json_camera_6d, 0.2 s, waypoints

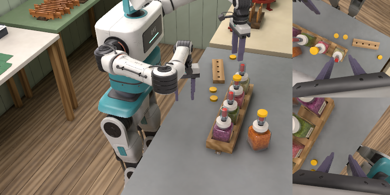R 176 -2 1623, 7 79 61, -100 7 4, 60. L 424 -200 1649, 8 79 60, -18 -58 79, 60. Base. Camera 1096, -8 -79 -61
{"right": {"position": [0.176, -0.002, 1.623], "rotation": [0.012, 0.606, -0.795, -0.997, 0.066, 0.035], "gripper": 0.060}, "left": {"position": [0.424, -0.200, 1.649], "rotation": [-0.981, 0.170, -0.094, -0.177, -0.584, 0.792], "gripper": 0.060}, "base": [0.000, 0.000, 0.000]}

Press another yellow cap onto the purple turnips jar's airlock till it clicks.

{"right": {"position": [0.218, -0.016, 1.647], "rotation": [0.130, 0.594, -0.794, -0.989, 0.137, -0.059], "gripper": 0.060}, "left": {"position": [0.434, -0.213, 1.698], "rotation": [-0.973, 0.193, -0.125, -0.216, -0.577, 0.788], "gripper": 0.060}, "base": [0.000, 0.000, 0.000]}
